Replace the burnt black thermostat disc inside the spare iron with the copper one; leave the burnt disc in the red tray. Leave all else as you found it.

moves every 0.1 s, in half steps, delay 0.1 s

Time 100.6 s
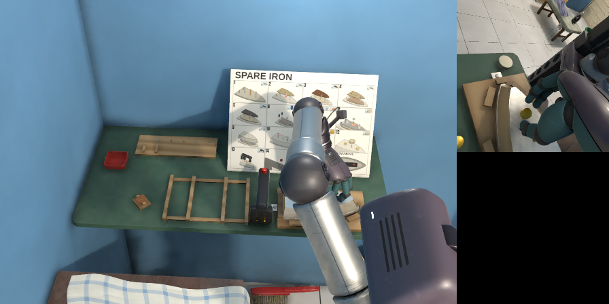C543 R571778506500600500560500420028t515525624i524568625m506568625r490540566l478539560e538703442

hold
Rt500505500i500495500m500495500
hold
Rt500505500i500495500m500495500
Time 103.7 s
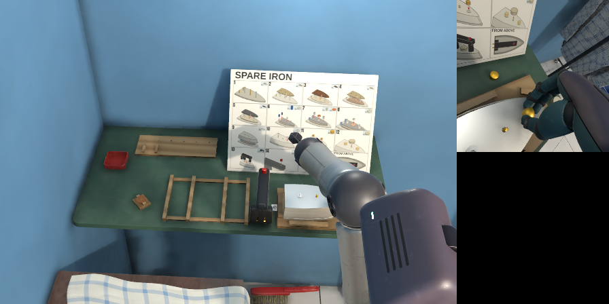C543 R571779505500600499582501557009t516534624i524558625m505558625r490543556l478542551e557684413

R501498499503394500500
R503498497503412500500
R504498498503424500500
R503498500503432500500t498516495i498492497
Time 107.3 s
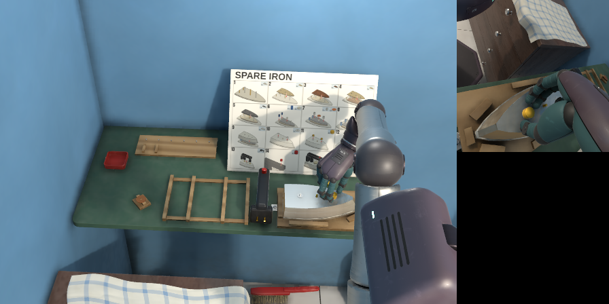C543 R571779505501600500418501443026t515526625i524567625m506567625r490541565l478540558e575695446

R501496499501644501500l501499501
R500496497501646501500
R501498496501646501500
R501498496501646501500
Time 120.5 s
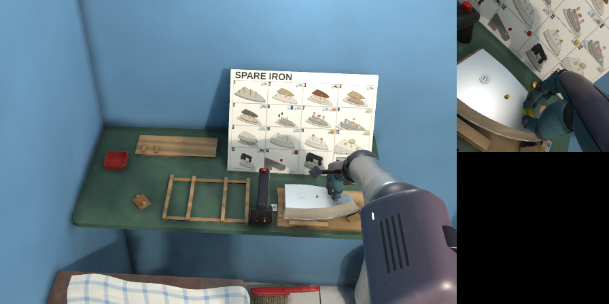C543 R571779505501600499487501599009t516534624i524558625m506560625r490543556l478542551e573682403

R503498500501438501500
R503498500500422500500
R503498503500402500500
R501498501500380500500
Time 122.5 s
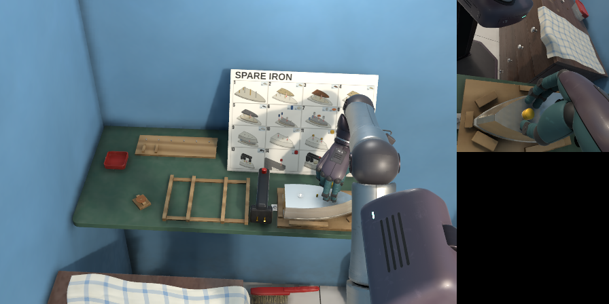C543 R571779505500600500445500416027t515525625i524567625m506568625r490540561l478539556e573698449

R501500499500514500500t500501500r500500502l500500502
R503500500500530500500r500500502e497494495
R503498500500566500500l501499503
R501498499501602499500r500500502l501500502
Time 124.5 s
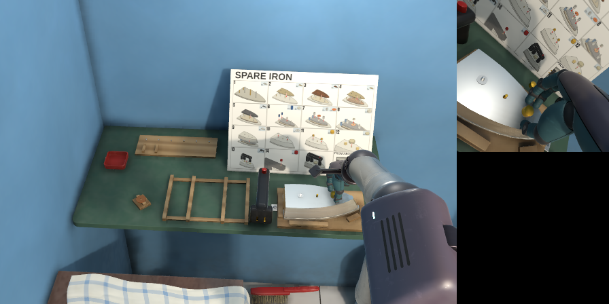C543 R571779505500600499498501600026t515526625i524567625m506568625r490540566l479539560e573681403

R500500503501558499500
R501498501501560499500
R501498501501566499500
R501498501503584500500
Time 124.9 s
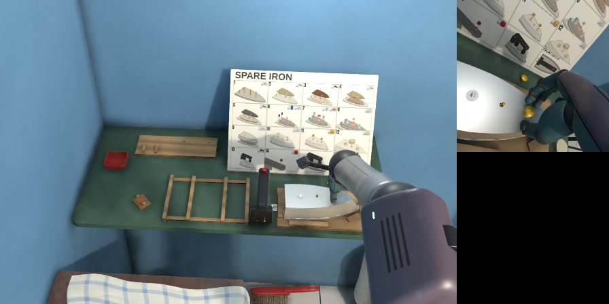C543 R571779505500600499531501595026t515526625i524567625m506568625r490540566l479539560e572681403

R503498503503602500500
R503500503501622499500
R503498503501634499500
R500500500501642499500e397538591
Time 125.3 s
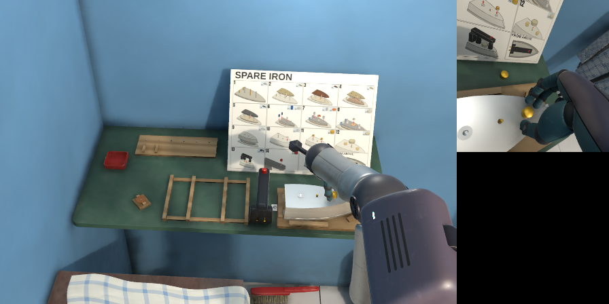C543 R572779506500600500577500564026t515526625i524567625m506568625r490540566l479539560e566682409

R500500497500646500500
R500500497500646500500
R500500497500648500500t500504500i500497500m500497500
R499502499499646501500t500506500i500495500m500495500
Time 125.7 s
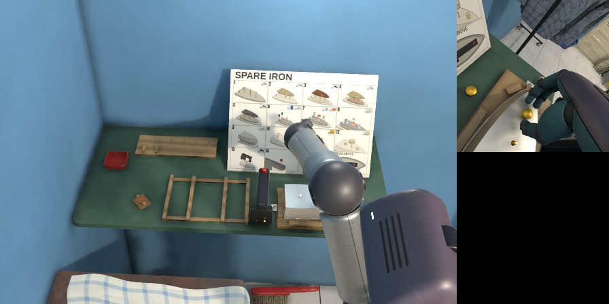C543 R572778506501600501598499478025t515527625i524567625m506567625r490540566l479539560e547691428

R499502499500644503500m500495500
R500502500500608503500t500502500i500495500m500495500
Rt500499500i500495500m500495500
Ri500495500m500495500
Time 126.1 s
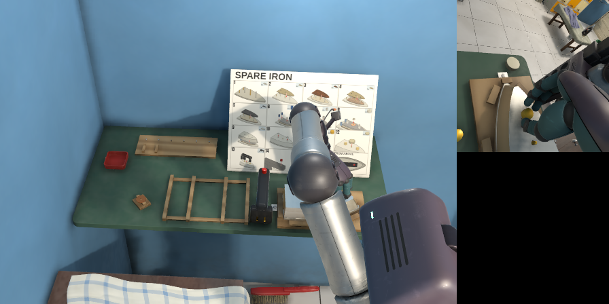C543 R571778506501600500567499426016t515530625i524561625m506561625r490540566l479539560e542699440

Ri500495500m500495500
R501500499499498501500i500495500m500495500
R500500500499494501500t501502500i500498500m500499500
R500500500500458500500t501508498i499498499m500498498
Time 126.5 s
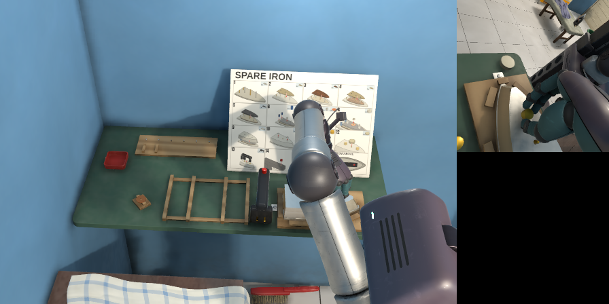C543 R572778505501600500563499422013t514529625i524556626m506557626r490540566l479539560e542701442

R500498500501416501500t501513497i498496498m500496497r500500497l500500497
R501498499500378500500t501516495i498493497m499493496
R501496499500360500500t501514496r500500497
R501496499500352500500i499492497m499493497r500500497l501501498
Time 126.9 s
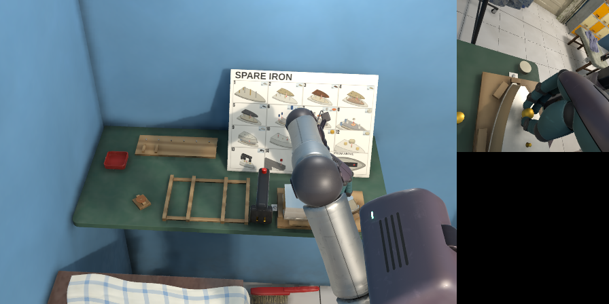C543 R572779506500600500594500467010t515532624i524557625m506556625r490540563l479539557e545693430

R500496497500350500500t500514496l501501498
R500498497500350500500r500500497l501501498
R499498499501352499500r500500497l500500498
R498498496501362499500
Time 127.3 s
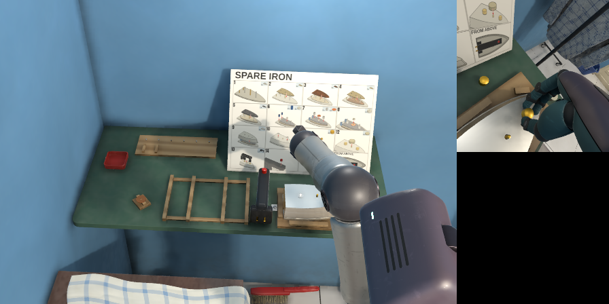C543 R572779506499600499592501538009t516532624i524556625m505556625r490540560l479540555e554686417

R498496496501378499500t499514496r500501498l500500498
R498498496501392499500
R500496497503408500500
R501496499501422501500t499512496i497491497r499501499l500501498
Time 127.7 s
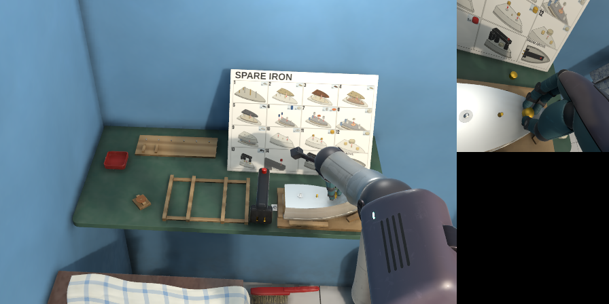C543 R571779506500600499547501588009t515533624i525557625m505557625r490541558l479540553e568682405

R504496498501434501500
R503496500501440501500
R504498498503442500500r500501499
R506498500501442499500
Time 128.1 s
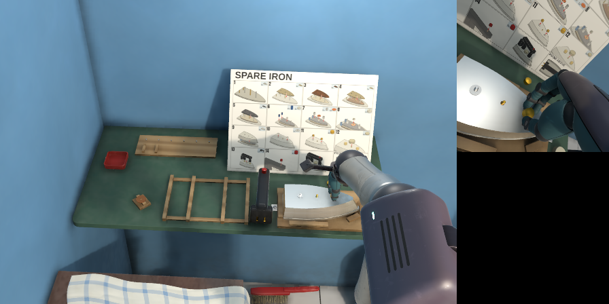C543 R571779505500600499506501600009t515533624i523557626m505557625r490541557l478541551e572682402

R506498500500442500500
R506498500500440500500
R504498501500438503500
R504498501500436503500
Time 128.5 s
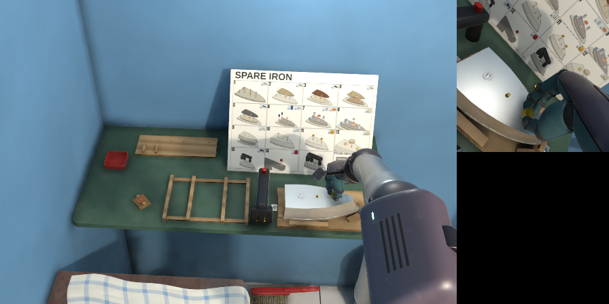C543 R571779505501600499478501597009t515533624i523557626m505557625r490542556l478541551e572682404

R503498500500420503500e503504554
R503496500500398503500
R504498501500378503500
R503498503500364503500
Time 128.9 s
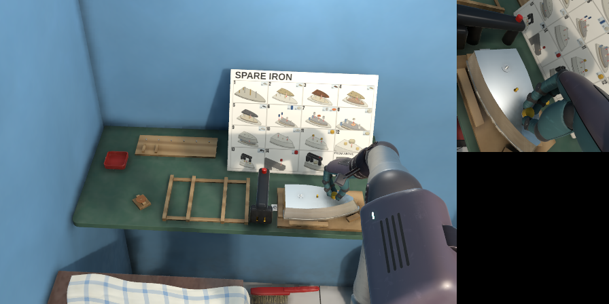C543 R571779505502600499436502577009t515533624i523557626m505557625r490542556l478541551e572682411

R503498503500356503500t498512496m501493497r500501499
R504498501499352504500
R504498501499350504500
R503498500497350503500
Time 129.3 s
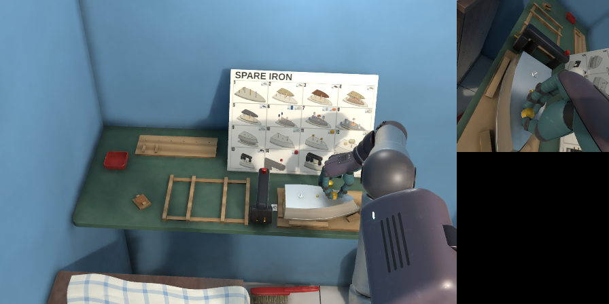C543 R571779505501600501400502497010t514532624i523557626m507557625r490543556l478541551e575689434

R503498500497350503500
R503498500497352500500i499492497m499494498
R504498501497380500500t499506499i499496499m500497499
R501498501497424500500t500499500i500501500m501500500
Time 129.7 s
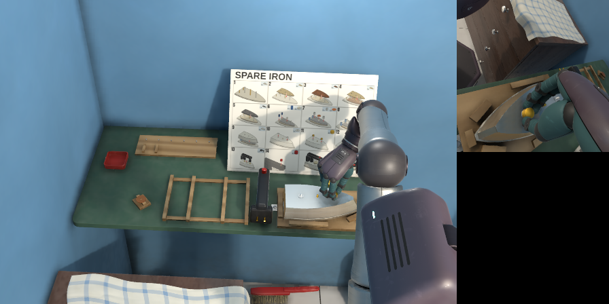C543 R571779505501600501427501432009t514532624i524557626m506557626r490543556l478541551e575695445

R501498501497462500500t500497500i499502500m500502500
Rt500495500i499504500m500504500
Rt500492500i500510499m500510499r500499502l500499501
Rt501496500i500510499m500510499r500499504l500499503
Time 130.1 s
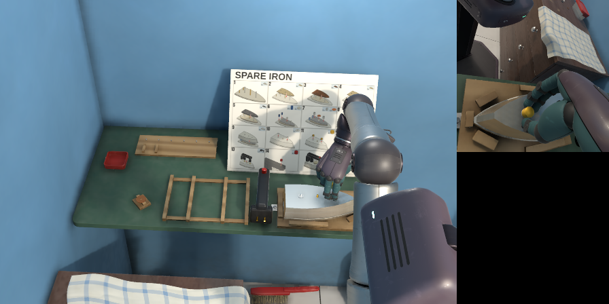C543 R571779506501600500446500416020t514527624i523562626m507562626r490543556l478541551e574698449

Ri500507499r500497505l501498506
Rt501501500i500501500m499502500r500499506l500500504
R500498497501504501500m500499500l500500502
R503498497501516501500r500500504l500500502
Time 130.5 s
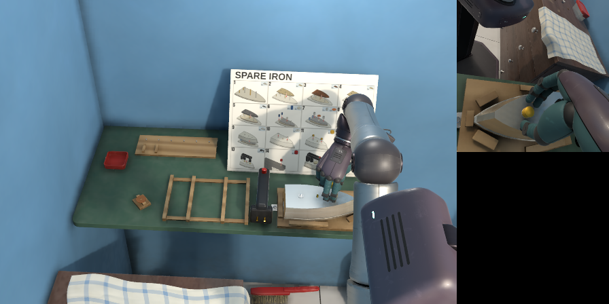C543 R571779506501600500446500416028t515526624i523569625m506569625r490540562l478540556e574698449

R503498497501538501500r500500502
R503498497500576500500r500500502e504482471
R500498497500610500500r500500502l500500502
R503498497500632500500
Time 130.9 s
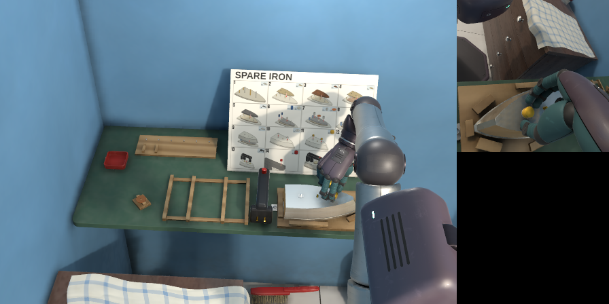C543 R572779506500600500426500432027t515526624i523568625m507568625r490540565l478540558e575696447

R503498497501642501500
R503498497501646501500
R501496499501646501500l501499501
R500496497501646501500
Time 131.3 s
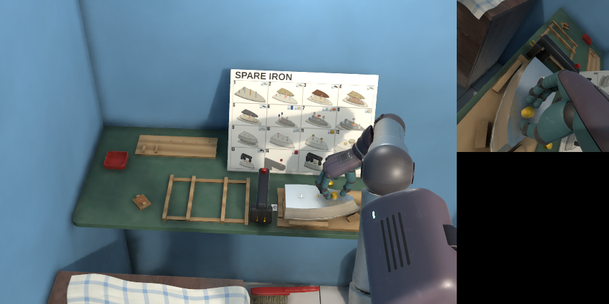C543 R572779506501600500401501515027t515526624i523568625m507568625r490540566l478539559e575688431

R500496497501644501500
R501498496501634501500
R503498497503622500500
R501498499503606500500
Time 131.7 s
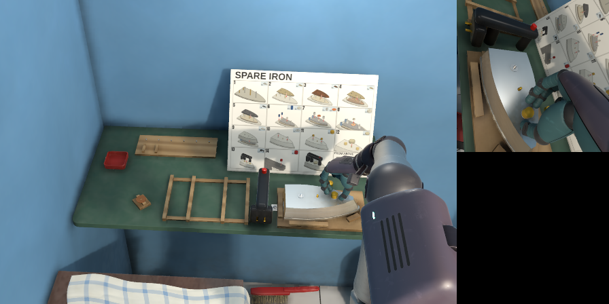C543 R572779505500600499439501579027t515526624i523568625m507568625r490540566l479539560e573683413

R500498500503588500500
R500498500503572500500
R499498501503562500500
R499498501503558500500
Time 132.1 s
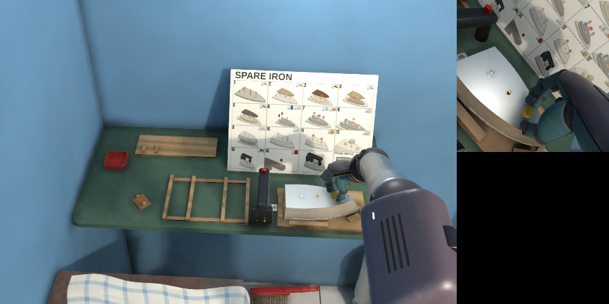C543 R572779505500600499476501597027t515526624i523568625m507568625r490540566l479539560e573682405

R497498500501558501500
R497498500501558501500
R499498501500558500500
R501498501500560500500
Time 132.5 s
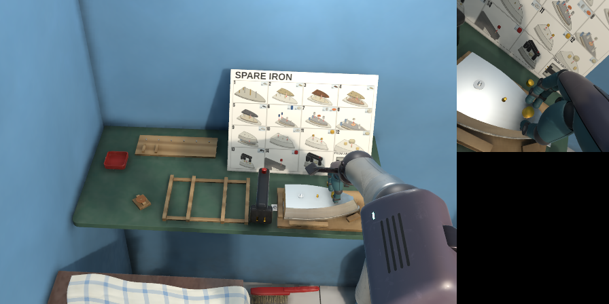C543 R571779505499600500508501600027t515526624i523568625m507568625r490540566l479539560e573682402

R503498503500560500500
R503498503501570499500
R501498501501586499500
R501498501501606499500
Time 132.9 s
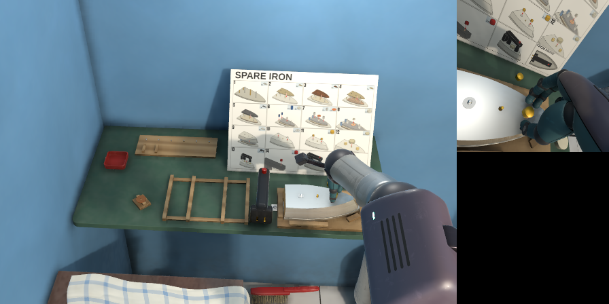C543 R571779505500600499542501591027t515526624i523568625m507568625r490540566l479539560e572682403

R501498501501624499500
R501498501501636499500
R500500500500644500500
R500500500500646500500
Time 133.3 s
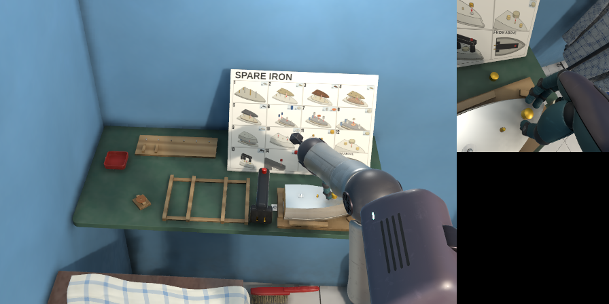C543 R572778506500600500594500535027t515526624i523568625m507568625r490540566l479539560e560685416

R501502499500648500500
R500502497500648500500t500505500i500496500m500496500
R500502497499648501500
R499500499499638501500i500495500m500496500
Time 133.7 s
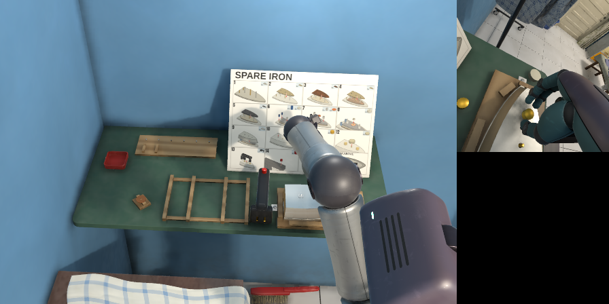C543 R572778505501600501593500464023t515528624i524566625m507566625r490540566l479539560e550691429

R500500500497600503500t500504500i500495500m500496500
Rt500504500i500495500m500496500
R501500499500520503500t500504500i500495500m500496500
R501500499501502501500t500499500i500495500m500495500
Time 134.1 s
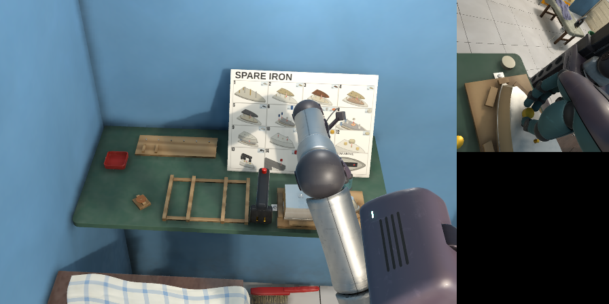C543 R571778505500600500562500422013t515532625i524560626m507561625r490540566l479539560e546699442

Ri500499500m500495500
R501500499500488500500t501506498i500498499m499499499r500500499
R500500500500450500500t501513496i499497498m499498498r500500497l500501498
R500500500500406500500t502516496i499495498m499497498l501500497
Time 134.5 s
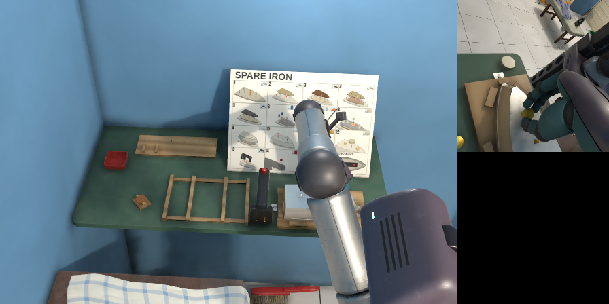C543 R572778505500600500565500424012t515532624i524558625m506559625r490540566l479539560e546699442

R501498499500372500500t501511497r500500497
R503496497500358500500t500510497m500496498r500500497l501500497
R501498499500352500500t500512497m500495498r500500497
R501498499500350500500t500514496i499494498r500500497l500500498
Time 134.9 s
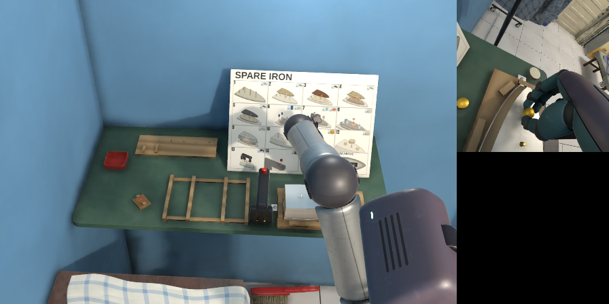C543 R572778506499600500600501491010t516533624i524558625m506559625r490540562l479539556e551689425

R501498499501350499500t500515495m500495498r500500497l500500498
R501498499501352499500l500500498
R500498497501364499500t499515495r500501497l500501498
R503498497501376499500
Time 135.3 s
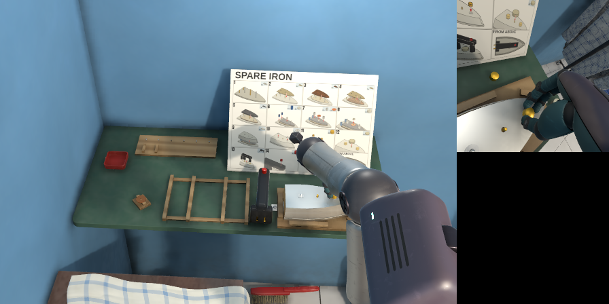C543 R571778506499600499580501559010t516534624i524558625m506559625r491540559l479539554e562684413

R503498497503392500500
R503498497503410500500t499514496r499501499l500501499
R503498500503426500500
R503498500503436500500
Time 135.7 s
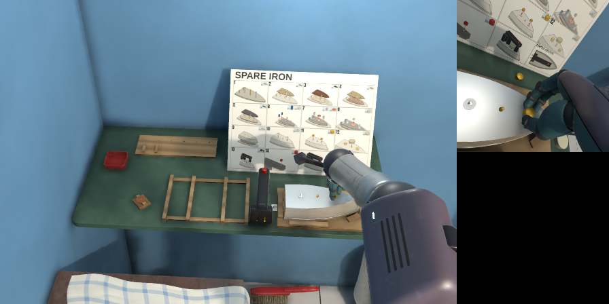C543 R571779505500600499533501594010t515535624i524558625m506560625r490541557l479541552e571682403

R504498501501440501500t499512496i498493498m500493497r500501499l500501499
R506498500500442500500
R506498500501442499500
R504498501501440499500
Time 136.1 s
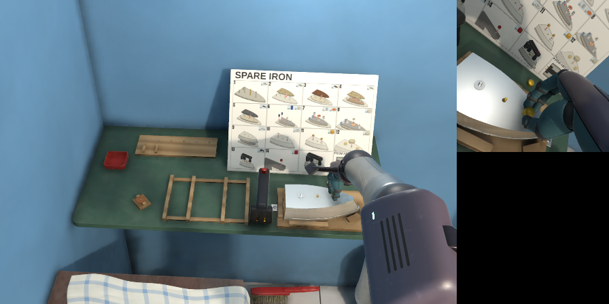C543 R571778505500600499500501600010t515534624i524559626m506560625r490542556l478542551e573682402

R504498501503438500500
R504498501501436501500
R503498500501428501500
R501500501500410500500
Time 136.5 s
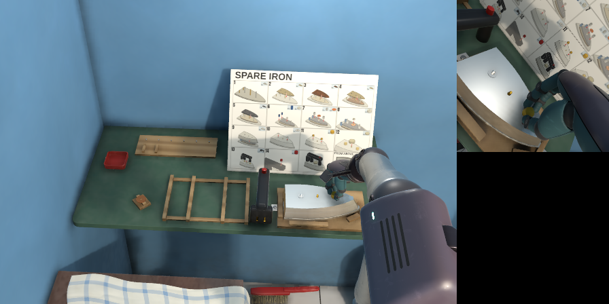C543 R571778505500600499466501594010t515534624i524559626m506560625r490542556l478542551e573682405

R501498501500390500500
R501498501501372501500
R501498501500360503500
R501500501500352503500
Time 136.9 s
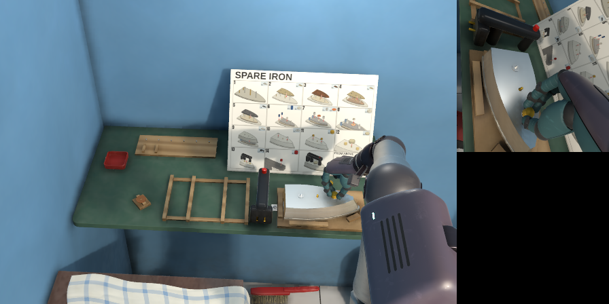C543 R571778505501600500419501558010t515534624i523558625m506559625r490542556l478542551e572683417

R503500500499350501500
R503500500499350501500
R501500499497350500500
R501500499497350500500
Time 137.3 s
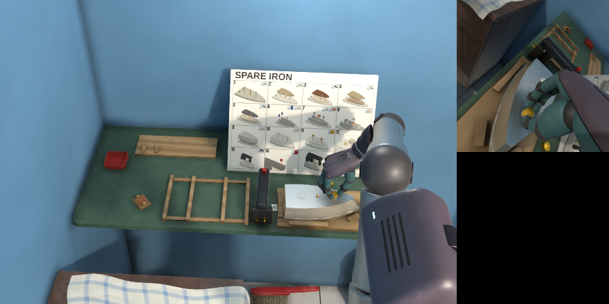C543 R572778506500600502402501480010t515534624i523558625m506559625r490542556l478542551e575690436

R501500499496356499500t499510497i499495498m500496499r500501500
R501500499496394499500t499504499i500498499m500499499
R501498499496438499500t500499500i500501500m500501500r500499500
R500498497499474499500t500497500i500503500m500503500r500499500
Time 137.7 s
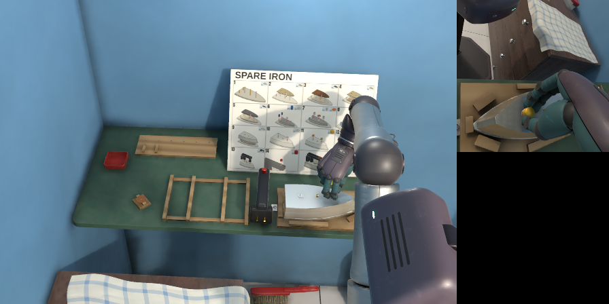C543 R571778506499600500442500418012t515533625i524559625m506560625r490543556l478542551e574697449

Rt500495500i500505500m500505500
Rt500493500i500509500m500508500r500499504l501498502
R503500497t500495500i500507500m500505500l501497503
Rt500498500i500504500r500499507l500499504
